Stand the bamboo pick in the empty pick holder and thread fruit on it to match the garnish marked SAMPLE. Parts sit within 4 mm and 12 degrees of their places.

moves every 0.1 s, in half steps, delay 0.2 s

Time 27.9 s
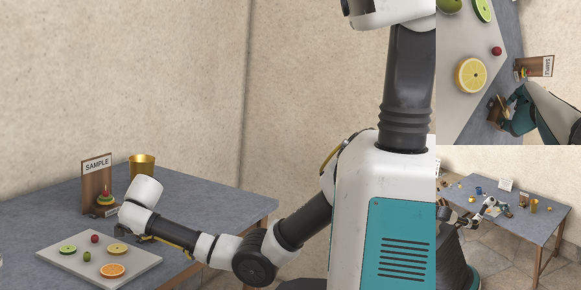C516 R462652563539577551420501560014t515527624i515568626m507544574r490540566l479539559e531631489

Ri501493500
Rt500503500i501493499
Rt500504500i501492499
Rt500504500i501493499
Rt500504500i501494500
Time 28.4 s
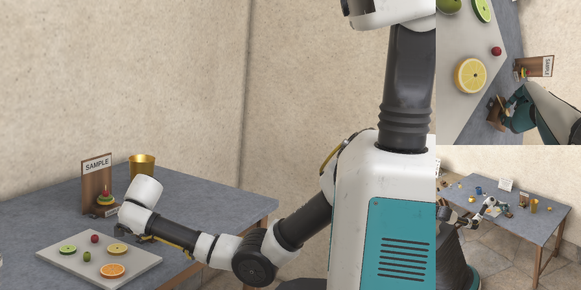C516 R462652563539576551420500560004t515533624i516560626m507544574r490540566l479539559e531631489

Rt500502500
Rt500504499i501494498r500500499
Rt501508497i502490496m500500497r500500497l500500498
Rt501512496i502487495l501500497
Rm500500497r500500497
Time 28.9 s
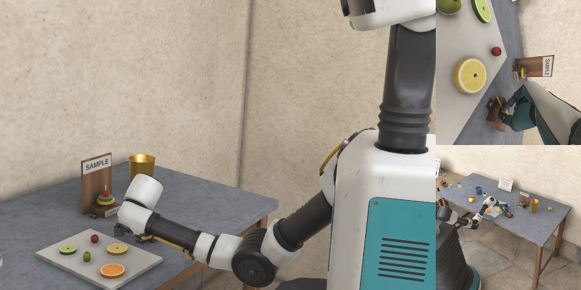C516 R462652563539576551420500560001t515535625i516557626m507544574r490540566l479539559e531631489

Rt501512496i502487495m500500497r500500497l501501497
Rm500500497r500500497
Rm500500497r500500497l500500498
Rm500500497r500500497l500500498
R502492498
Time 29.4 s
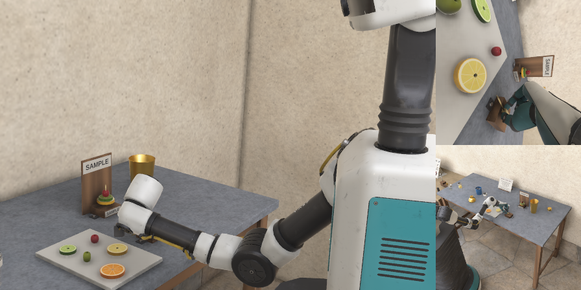C516 R462652563539576551420500560000t515536624i516557626m507544568r491540561l479540555e531631489

R502478498498502500500m500500497r500501498l500501498
R502464500493502504500t501509497i502489496m500500497r499501498l500501498
R505460503485502507500t501506499i501493498
R506468507474502514500t501505499i501494498m500500499r499502499l500501500
R506478511463504518500m500500501r500502501l500500501
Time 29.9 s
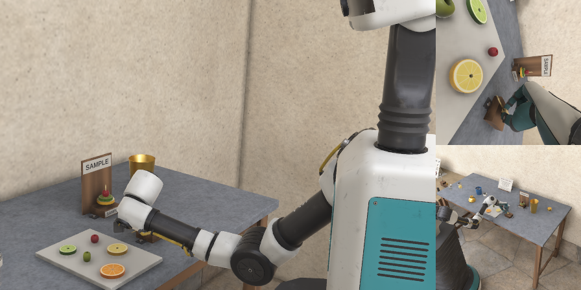C516 R462648563538579548421501561000t515535624i516556626m507544564r490541557l479541552e531629491

R507484513454506524500m500500502r500501501
R509488514448508525500t501507498i501493498
R509488514446508526500t501508497i501492497m499500500
R509488514446506526500t501510497i502490497m500501499r500501499l500500499
R509490512447506528500t501510497i502489496m500501498l500501499
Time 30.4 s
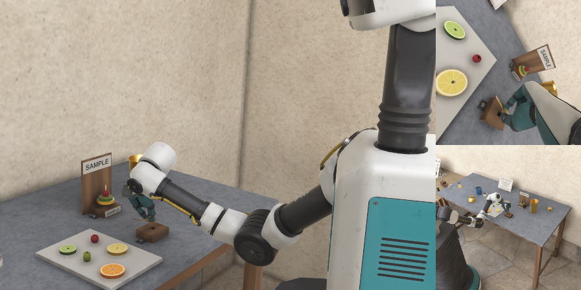C516 R463645566522597510423511563000t515535624i516557626m507544566r490542558l478541552e535622506

R509490514447506528500t501512497i502488496r500501498
R509492514447506528500m500500498
R509492514449508527500t502512496
R509494512450508525500
R508498510456506522500
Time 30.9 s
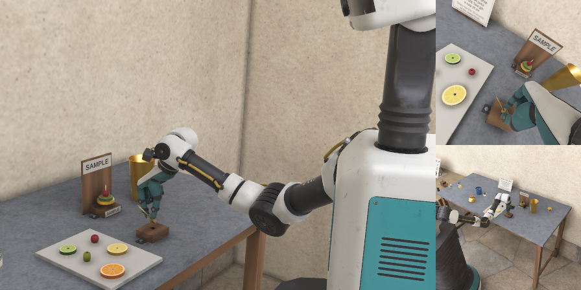C516 R464644568502595469422521559000t515536624i516557626m507545563r490543556l478542551e544612520

R508502507465504520500
R505506505478504513500t501510497i502489496l500500499
R504506501487502507500t501506499i501493498
Rt501504499i501494498m500500502r500500501l501499501
Rt501505498r500499502l501499502
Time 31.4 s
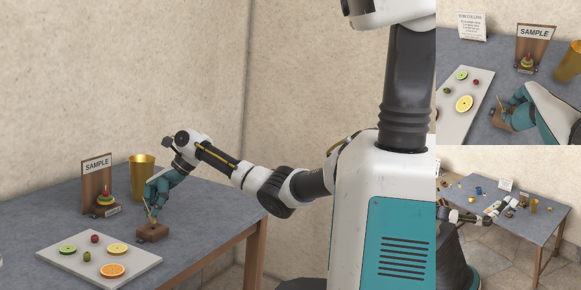C516 R465645570487581442421527556000t515536624i516557626m507545563r490543556l478542551e545606525

Rm500499503
hold
hold
R502502498502502500500
R502506498
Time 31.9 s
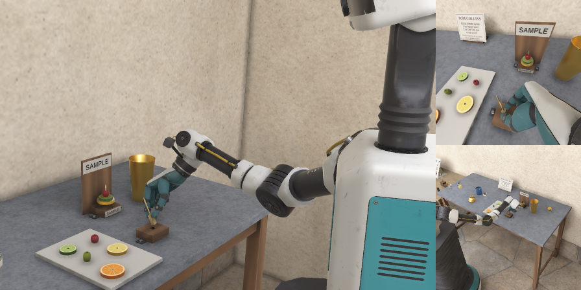C516 R465645570486580441421527555001t516535624i516556626m507544566r490542558l478541553e545606525

R499508496502502498500
R501508496
R501506496
hold
R501498496
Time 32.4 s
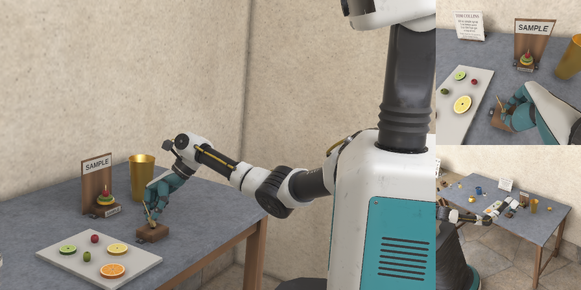C516 R464648570486580442422527557001t516535624i516556626m507544566r490542558l478541553e545607524

hold
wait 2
R501496496
R499496494502500502500
R497498495
R495498495
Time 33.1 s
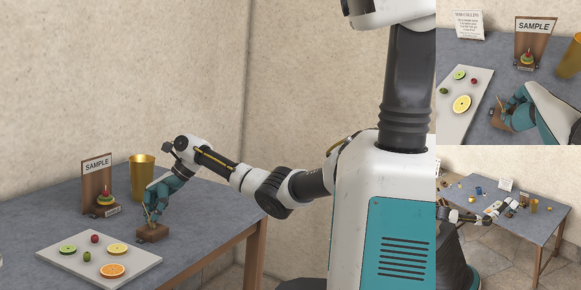C516 R464648569486581443422526557001t516535624i516556626m507544566r490542558l478541553e545608524

R500498498498500509500
R506498499496500521500
R515500501494500530500
R516500499493500532500t500507498r500500501l500500501
R516502499493500532500t500508498i501493498
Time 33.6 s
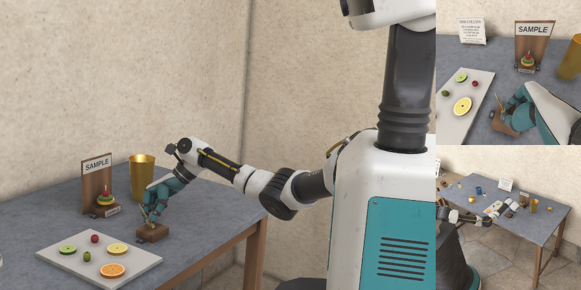C516 R464649570477577441419518556001t516535624i516556626m507544566r490542558l478541553e550609525

R512502499494500530500t500509498i501491497m500501499r500500499l500500499
R512502499495500526500t500510497i501490496m500501498r500501498
R510502500496502521500t500508498i501491497l500501498
R508500500497502513500t500505499i501494499l501500500
Rm500499501r500499501
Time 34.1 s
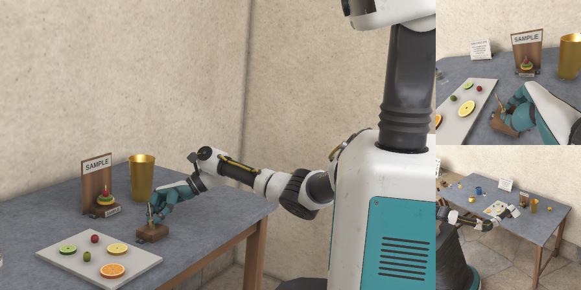C516 R466650570459567437417502555001t516535624i516556625m507545564r490543557l478541552e560609528

Ri501494498l501499501
Rm500499502l500500501
hold
hold
hold
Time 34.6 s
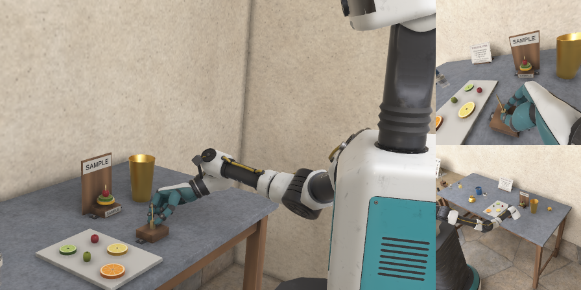C516 R466650570458565437417500556001t516534625i516556626m507544566r490542558l478541553e561609528

R501498496
R501502496
R503506495
R503506497
R502504498
